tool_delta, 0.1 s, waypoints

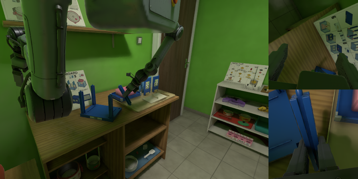R -60 381 968, -55 79 28, 47 2 88, 21. L -506 167 632, -37 86 34, -1 -37 93, 94. Base. Camera 500, 1 33 94, 100 -2 0

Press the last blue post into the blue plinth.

R520473494511544490479 L500501500500499501500 B500500500
